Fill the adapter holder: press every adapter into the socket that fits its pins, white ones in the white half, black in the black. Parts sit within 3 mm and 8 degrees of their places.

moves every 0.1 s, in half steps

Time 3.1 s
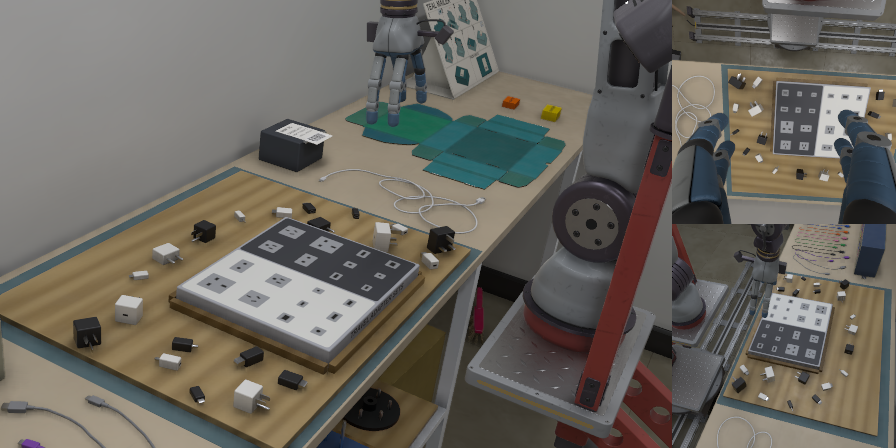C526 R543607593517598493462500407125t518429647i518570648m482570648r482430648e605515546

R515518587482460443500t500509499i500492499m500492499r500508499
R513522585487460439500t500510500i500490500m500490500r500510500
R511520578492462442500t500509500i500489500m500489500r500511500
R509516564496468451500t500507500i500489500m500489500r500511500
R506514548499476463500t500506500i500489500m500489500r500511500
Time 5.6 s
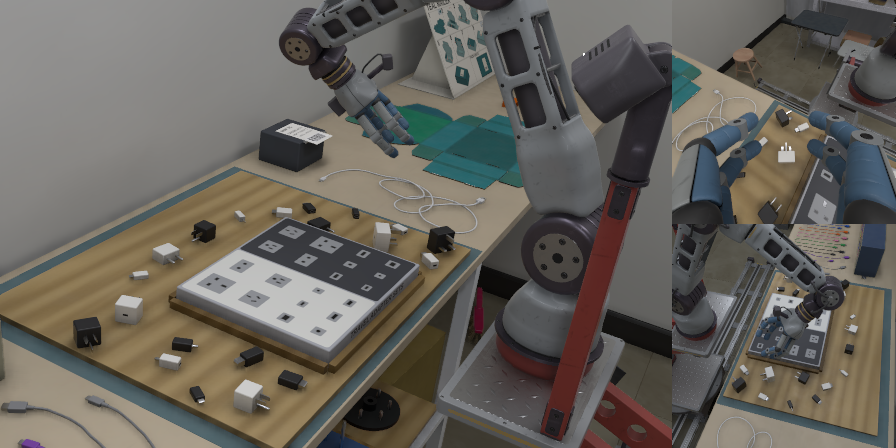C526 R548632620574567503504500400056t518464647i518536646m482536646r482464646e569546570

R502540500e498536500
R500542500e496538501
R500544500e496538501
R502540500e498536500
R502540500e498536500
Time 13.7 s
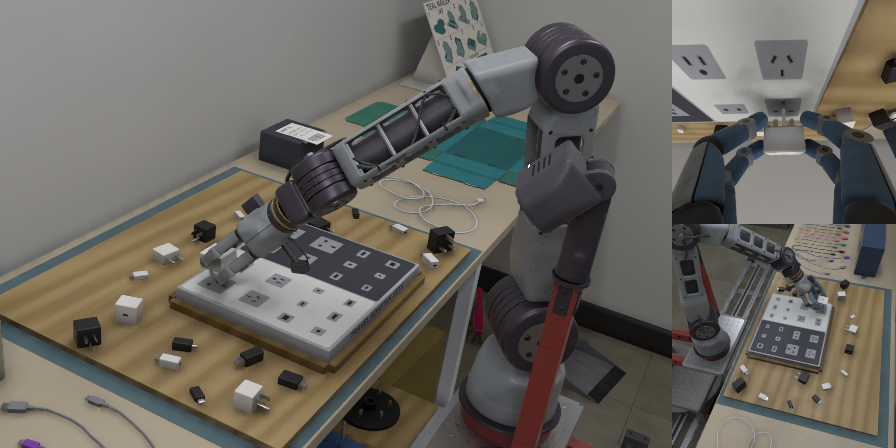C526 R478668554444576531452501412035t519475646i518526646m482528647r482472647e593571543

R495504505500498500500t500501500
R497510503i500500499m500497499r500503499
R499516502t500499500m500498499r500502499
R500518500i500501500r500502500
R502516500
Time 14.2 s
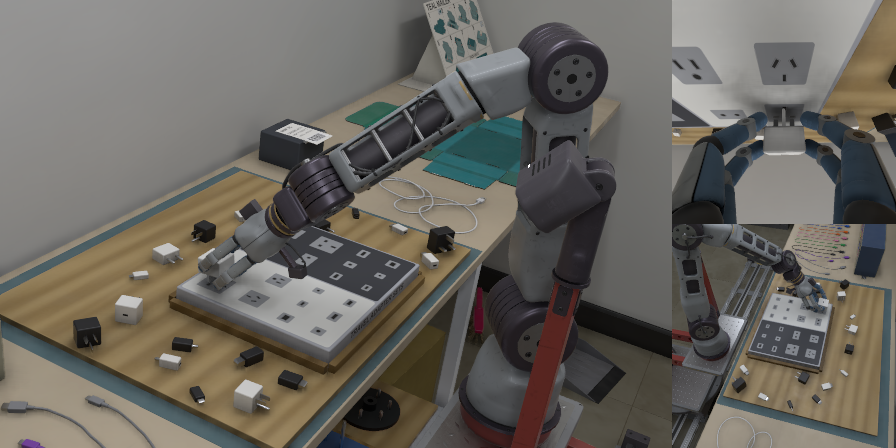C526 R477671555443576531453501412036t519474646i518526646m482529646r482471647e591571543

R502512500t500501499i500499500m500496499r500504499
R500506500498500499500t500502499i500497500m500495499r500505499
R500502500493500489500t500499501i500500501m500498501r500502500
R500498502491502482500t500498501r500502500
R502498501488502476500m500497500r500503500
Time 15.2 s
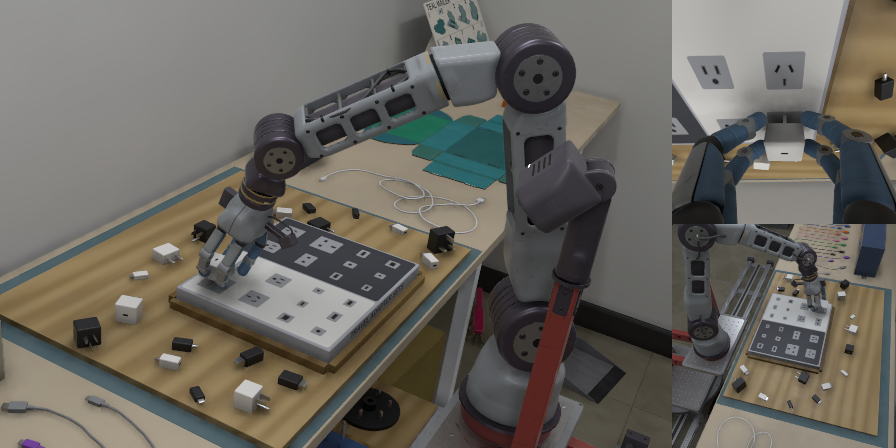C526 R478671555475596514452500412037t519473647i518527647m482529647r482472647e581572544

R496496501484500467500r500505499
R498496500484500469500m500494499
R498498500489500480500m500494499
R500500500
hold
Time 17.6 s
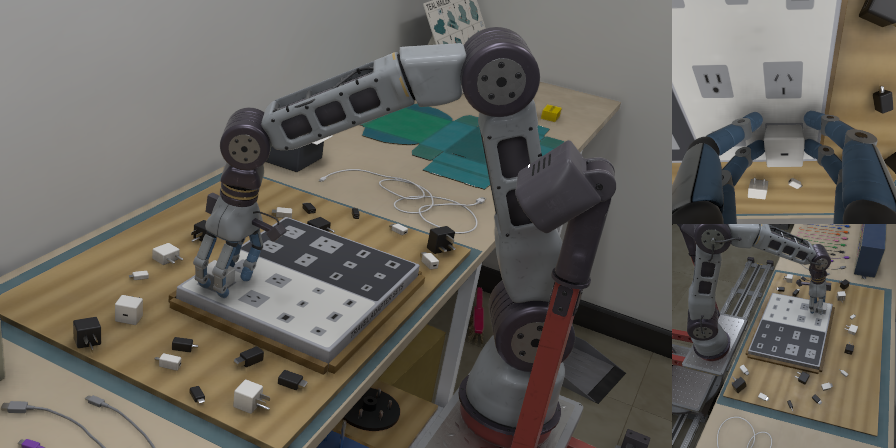C526 R479675554492600505453500412048t519468646i518532647m482531646r482469647e570576546

Rm500504500
hold
hold
hold
R498488500
R498476500500496498500
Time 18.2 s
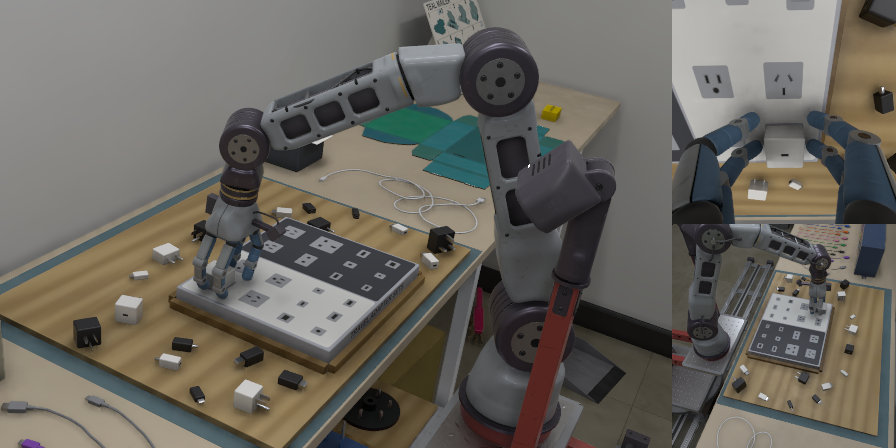C526 R479675554493600504452500412052t519466646i518534647m482534646r482465647e570576546

R491464498496484493500
R480458493494468485500i500499500r500501500
R466466488492446475500t500501500i500500499m500499500
R454478482492428467500i500499500m500498500r500502500
R445490478496418460500t500503500i500495499m500495500r500505499
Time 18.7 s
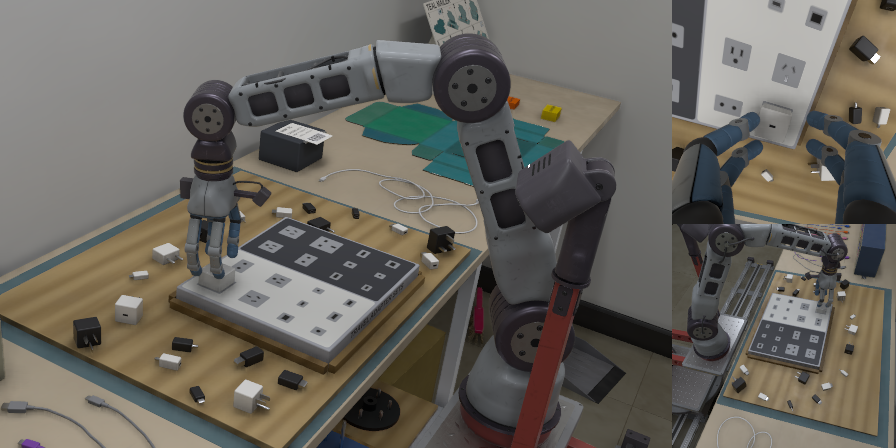C526 R473666552510600500489501401051t519466646i518533646m482534646r482466647e558580547

R440496476502414458500t500501500i500499500m500499500r500502499
R438502474510414458500t500503500i500497500m500497500r500504499
R439504472517414461500t499500500i500501500m500501500r500499500
R440508467522414464500
R442512465527414469500t500499500m500501500
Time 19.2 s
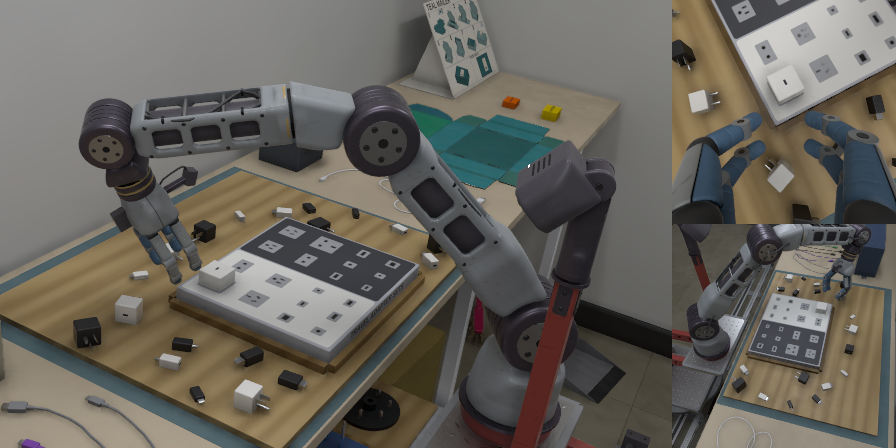C526 R458665545536589529563500423047t518468647i518531646m482532647r482469646e529602536

R443516462531416474500
R448518463532422480500
R460520471530436487500
R470520477525450494500
R480520484516466498500
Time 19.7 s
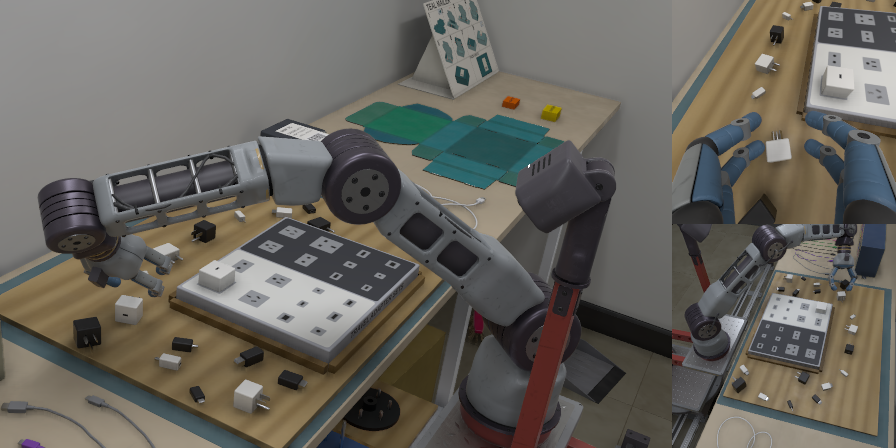C526 R445669538518570569597500476048t519468646i518532646m482532647r482468646e524611521

R489518490508480498500
R495512497504492499500
R500506498
hold
R500500500
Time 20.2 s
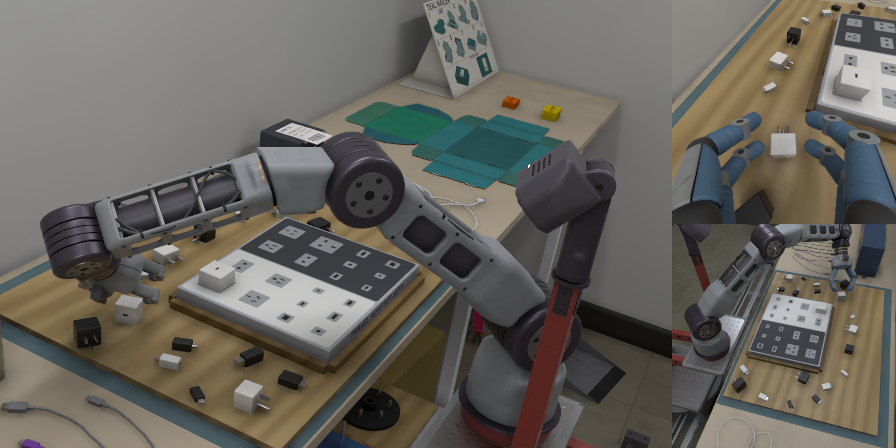C526 R443672537512567573599500484048t519468646i518532646m482532647r482468646e524611519

hold
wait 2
R498514500t500503500i500497500m500497500r500503500
R498528500t500504499i500494499m500493499r500506499
R498538500t500501500i500499500m500499500r500501500
R500534500500500502500t500502500i500497500m500497500r500503500
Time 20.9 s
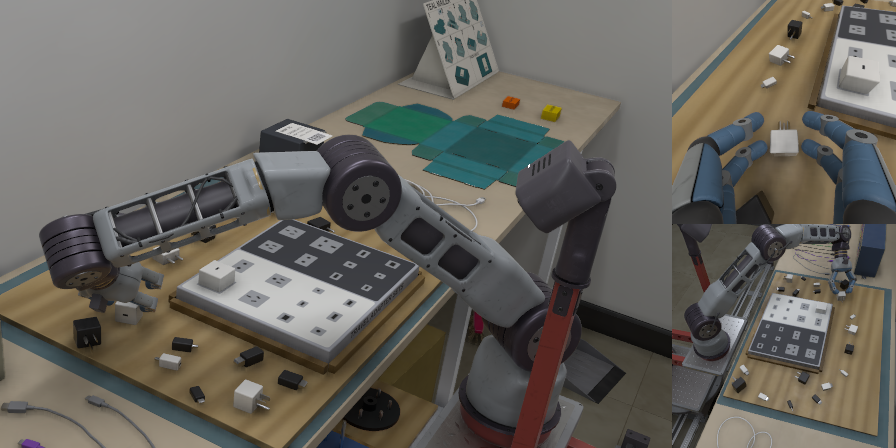C526 R443677537512567573599500484042t519471646i518528646m482528646r482472646e523612518

R500524500t500500501i500501501m500501501r500499501
R500510500
R500504500m500501500
hold
Rt500504500i500496500m500496500r500504500
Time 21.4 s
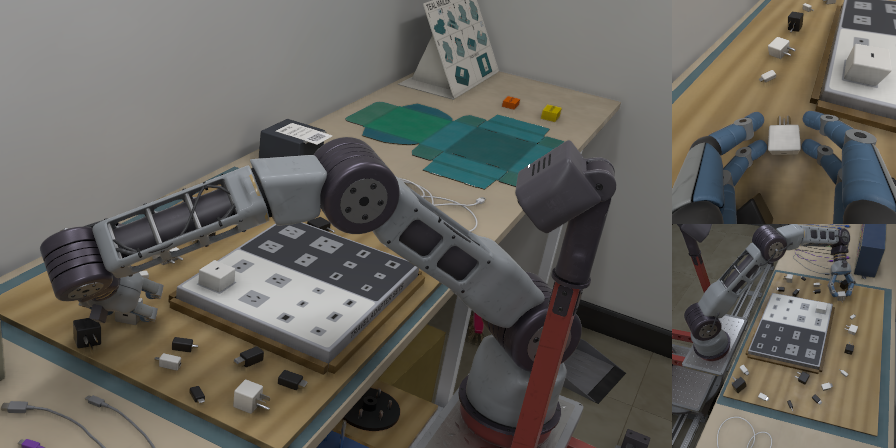C526 R443680537511567573599500484043t519471647i518529647m482529647r482471647e523613518

Rt500506500i500495500m500495500r500505500
Rt500506500i500495500m500495500r500505500
Rt500503499i500496499m500496499r500504499
Rt500507498i500489497m500489497r500511497
Rt500501500i500499500m500497500r500502500
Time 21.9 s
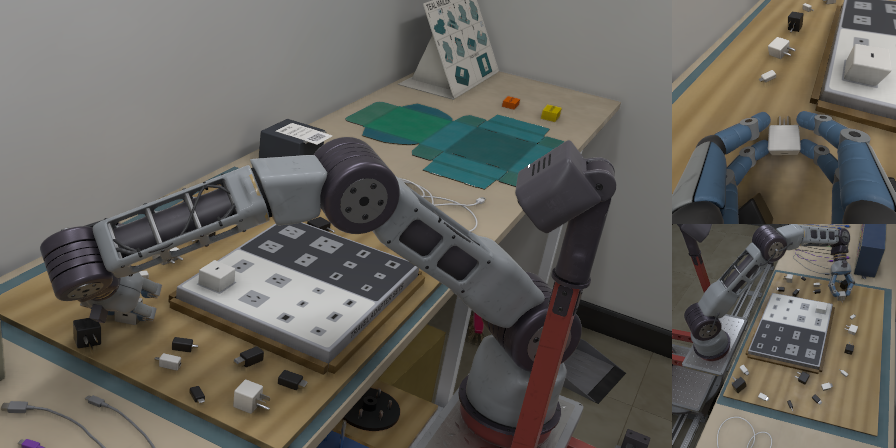C526 R443680537511567573599500484025t519479646i518520645m482524646r482476646e523613518

Rr500502500
Rt500497501r500502500
Rm500497500r500503500
Rr500504499
Rm500496499
R500494500r500505499
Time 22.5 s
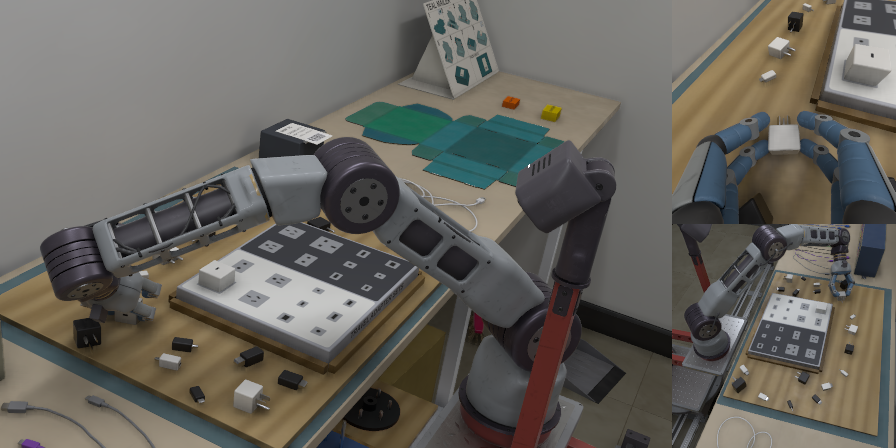C526 R443680537511567573599500484030t519477647i518523646m482525647r482476647e523613518

R500484500m500495499
R504464501496504501500
R512442505490512502500r500505499
R525430510481528505500m500495498
R544432518467546510500m500494498r500506499
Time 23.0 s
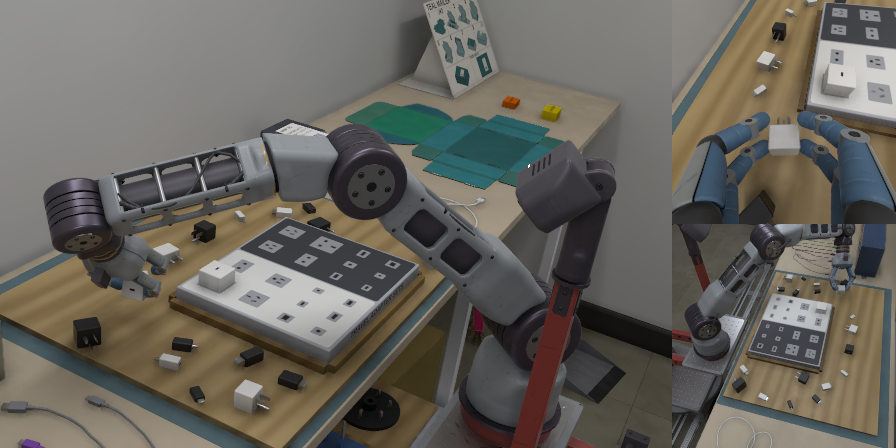C526 R447667538519575564595501470030t519477647i518523646m482524647r482476647e525609521

R559446523457560519500
R570460524453568526500
R575476521455572534500r500507498
R579484520458576539500m500494498
R580492515464576546500
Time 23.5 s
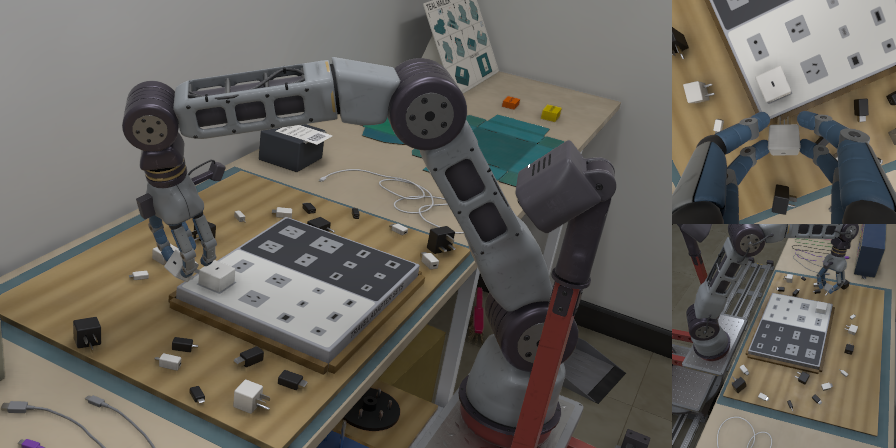C526 R466660543517598514557502418030t519477647i518523646m482524647r482476647e545588539

R580500513471576550500m500493498r500508498
R580504509478576553500
R578510508487574555500
R571512505494568553500m500492498
R558514502501560545500
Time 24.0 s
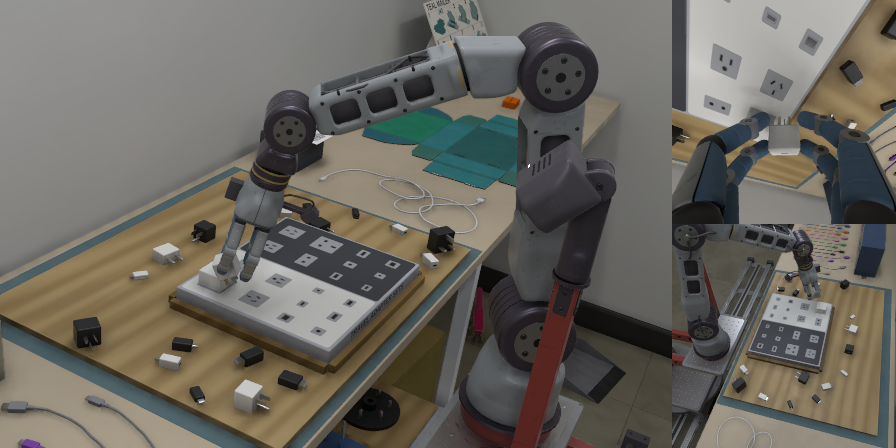C526 R485662544471596503493501400030t519477647i518523646m482524647r482476647e589571544

R549516500505554538500r500508497
R541518500508546533500m500491498r500509497
R535516500509540529500
R527516500508534523500
R518514500506524517500
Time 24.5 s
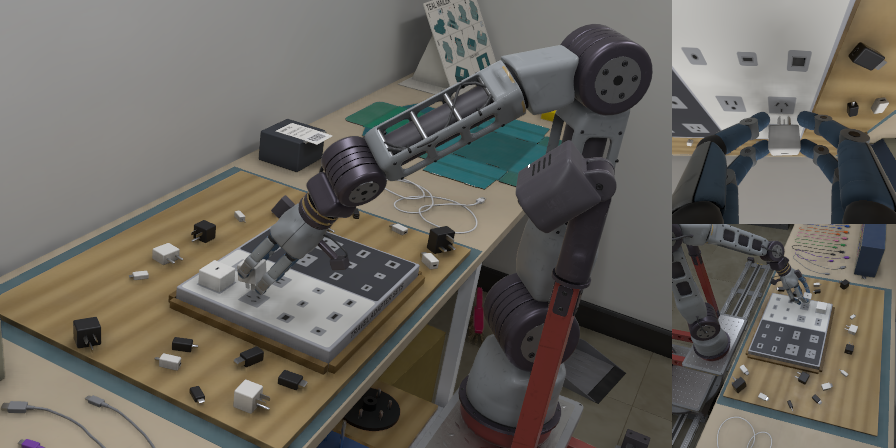C526 R494666545452584525456501410030t519477647i518523646m482524647r482476646e606570544

R510512500505516511500m500490498
R506508501r500509498
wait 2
Rm500490497r500510497
Rm500489497
hold
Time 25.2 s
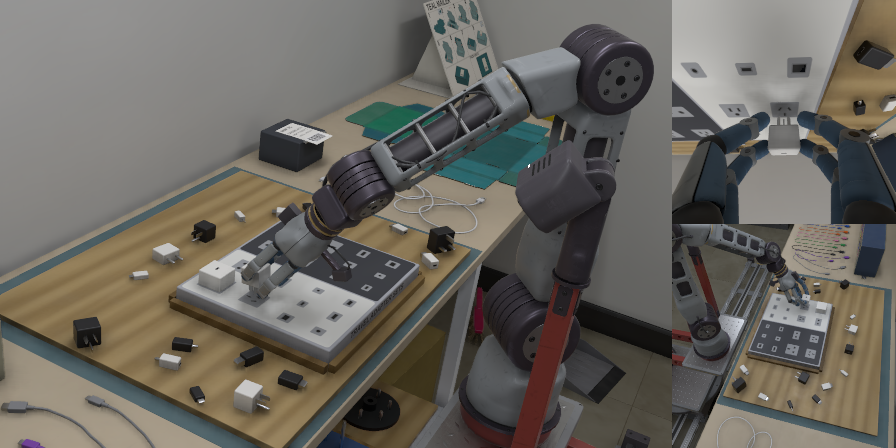C526 R495668545450582529452501413030t519477647i518523646m482524647r482476647e607570545

Rr500511497
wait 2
R498508499499502502500
R498514499
R498518500m500488497
R498516500r500512497
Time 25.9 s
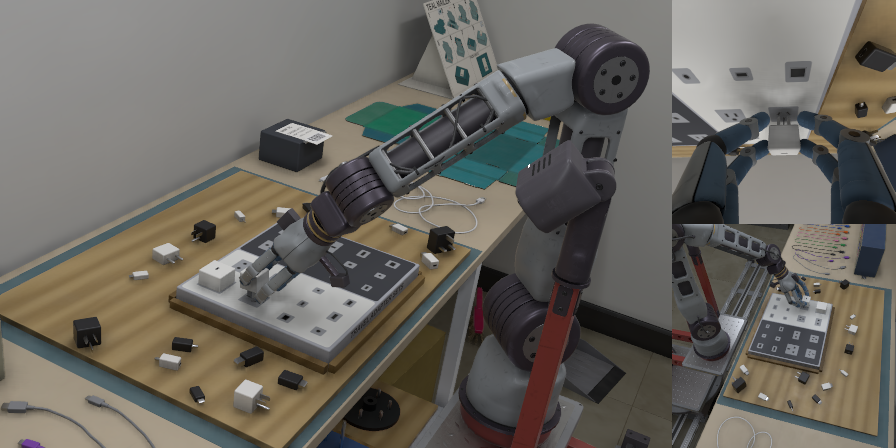C526 R494671545450582528451500413030t519477647i518523646m482524647r482476647e605570544

hold
R500504500498500499500m500488496
R500502500494500491500
R500500502489500480500
R500496502485500473500r500513497
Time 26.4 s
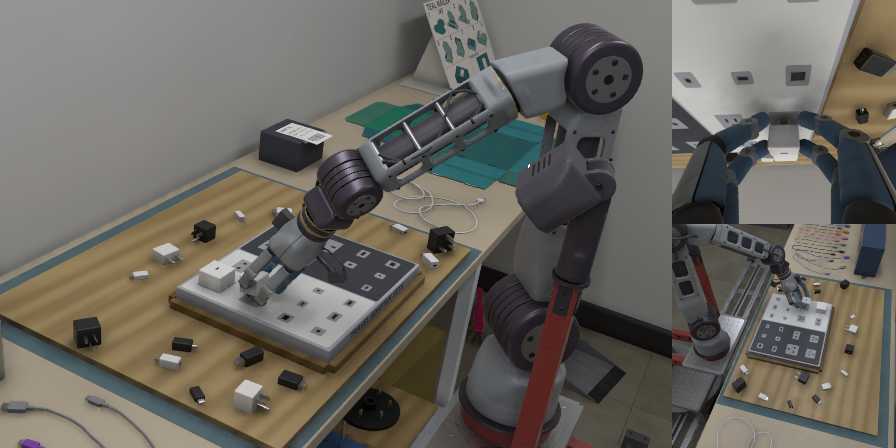C526 R495671545458588523451500413030t519477647i518523646m482523647r482476647e603570544

R500496500485500471500
R498498499482500469500m500488496
R498498500482500467500
R498498500481500465500r500514496
R498498499482500467500
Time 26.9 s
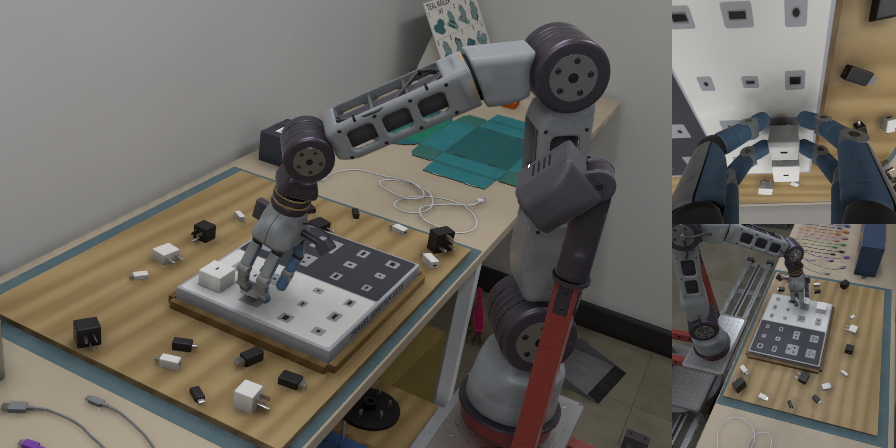C526 R495671545486599508451500413030t519477647i518523646m482523646r482476647e592571543

R498500499487500479500
R500502500
Rm500487497
Rr500515495
hold
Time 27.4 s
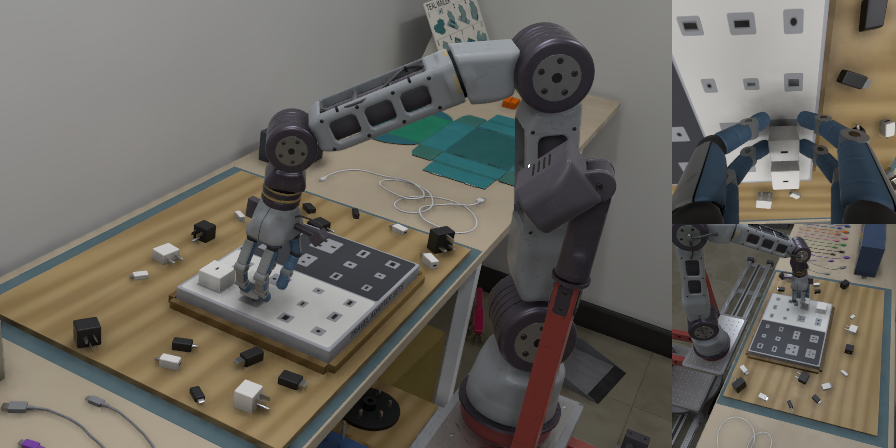C526 R495670545492600504451499413030t519477647i518523646m482524647r482477647e587571544

Rm500487496
hold
hold
R502510500t500501500m500495499r500504499
R504518499t500504499i500494499m500492498r500507499
R504522499t500509497i500487496m500486495r500513496
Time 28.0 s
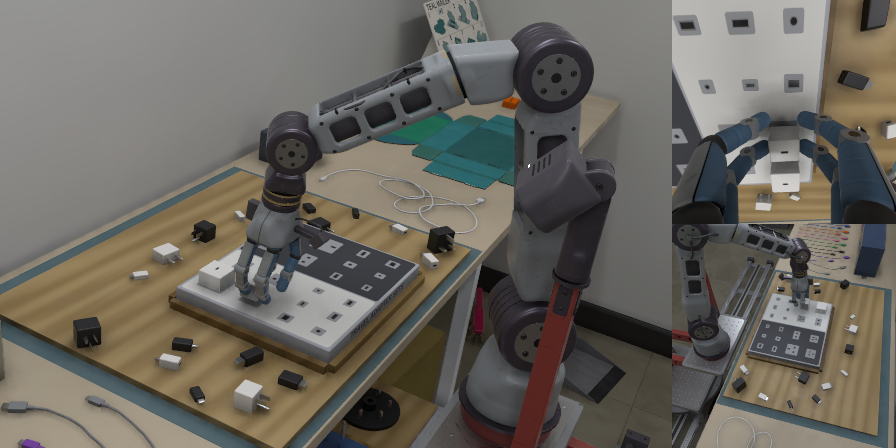C526 R495672544492600504451499413028t519478647i518522646m482524647r482476646e587571544

R502522500t500513495i500481493m500479492r500521493
R500522500t500509497i500486495m500481494r500520494
R500520500t500503499i500495498m500483495r500517495
R502516500t500490504i500514506m500498501r500504501
Rt500488504i500516506m500499501r500503501
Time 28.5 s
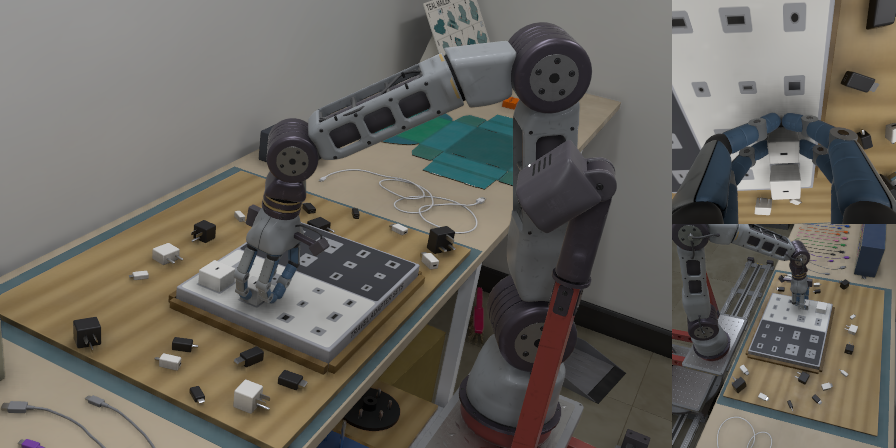C526 R495674544491600504451499413005t519487644i518508642m482523646r482476646e586571544

R502510500t500487503i500517504m500503501r500500501
R500506500t500489501i500513501m500507501r500496501
R500502500t500491500i500511500m500509500r500494500
Rm500507500r500493500
Rm500503500r500496500
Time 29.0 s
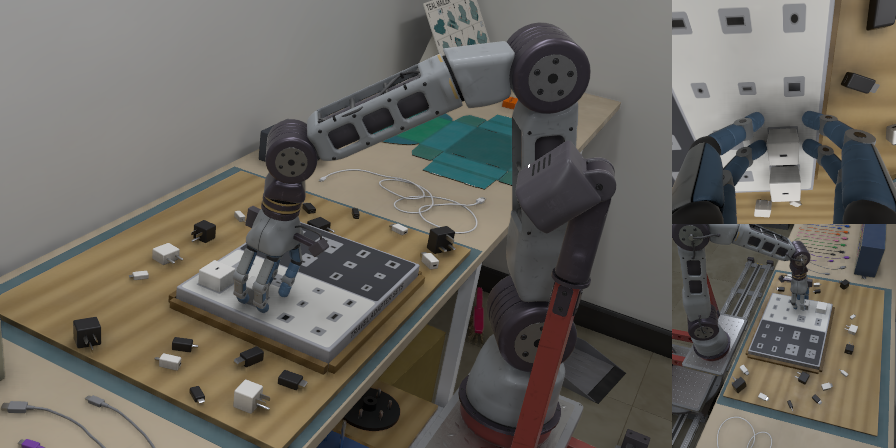C526 R495675544492600504451499413043t519470646i518529646m482531647r482470647e586572544

Rr500499500
Rm500499500
hold
R500498500
R500488500
R501474496500498498500
R500462475495498489500
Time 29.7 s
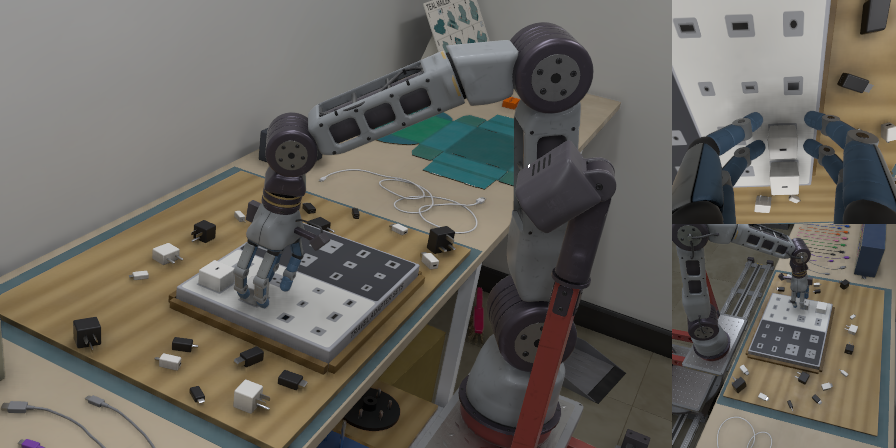C526 R496671543493600503451500413046t519469646i518531646m482531647r482469647e587571544

R496456450488498478500m500499500r500501500
R493468419481496464500i500499500
R494482399474496453500
R493496386473494449500
R492504383473494447500
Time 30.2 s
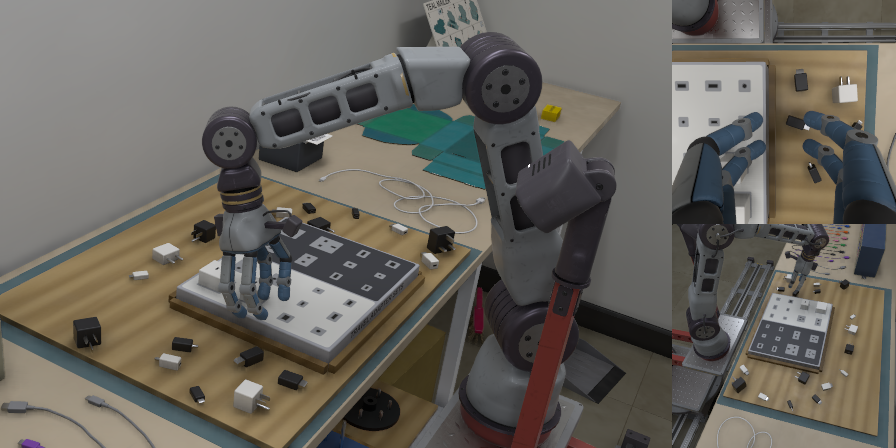C526 R495664518530594485455500411045t519469646i518530646m482530647r482470647e569576540

R490514385473494447500
R490520391473496449500
R492524407477496456500
R492528426483496465500
R494528450488498476500
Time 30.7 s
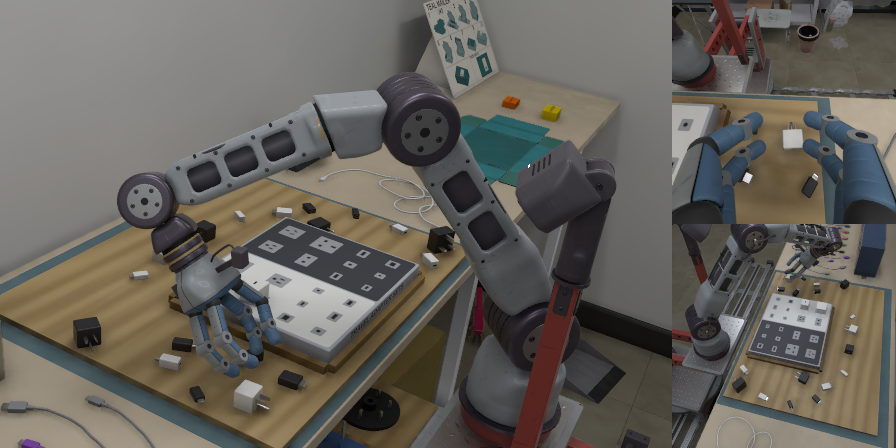C526 R494669493565571472459501409045t519469646i518530646m482530647r482470647e542591531

R497526472492500485500
R499516488
R499508496
R500504500
hold
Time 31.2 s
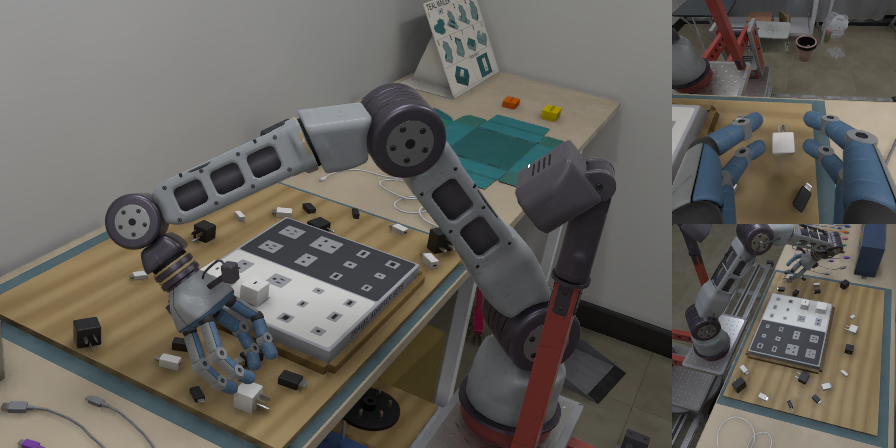C526 R494672491567567470459500409045t519469646i518530646m482530647r482470647e537595529

hold
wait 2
R502514501t500503500i500497500m500497500r500503500
R504528501500498498500i500496500m500495499r500505499
R502534501t500509498i500487497m500486496r500514496
R502534500t500501500i500499500m500499500r500501500
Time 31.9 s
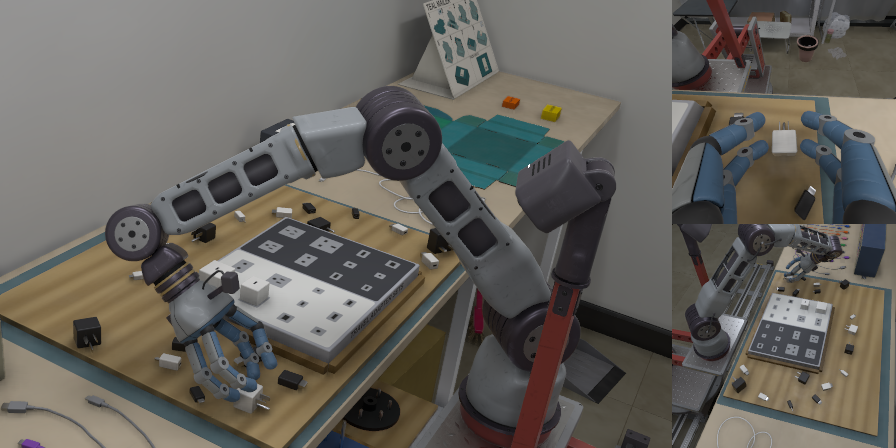C526 R494677491568567470460500408037t519473646i518526646m482525646r482475646e536596529

R502524500
R500514500t500497501m500505502r500495502
hold
Rm500501500
Rt500503500i500497500m500496500r500504500
Rt500504500i500496500m500494500r500505500
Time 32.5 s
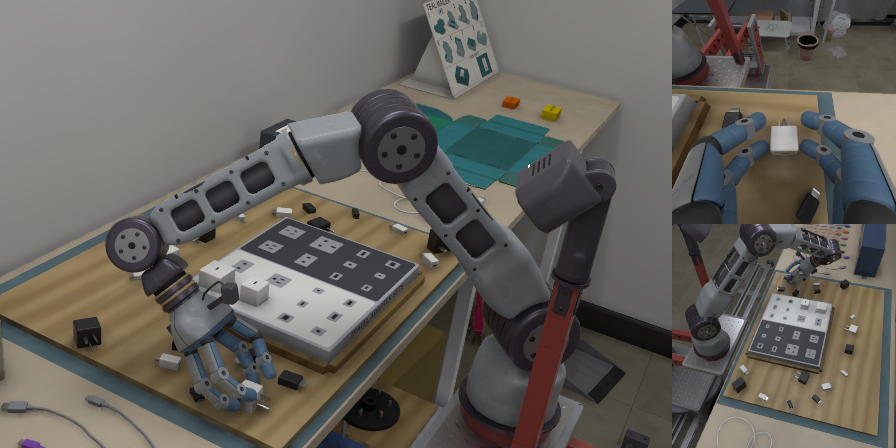C526 R494680491568567470460500408037t519473646i518526646m482527647r482473647e535597528

Rt500504500i500496500r500505500
Rt500502500i500499500m500499499r500501499
Rt500504499i500493499m500492498r500508498
Rt500510497i500485495m500484494r500516494
Rt500514495i500479492m500477491r500523491
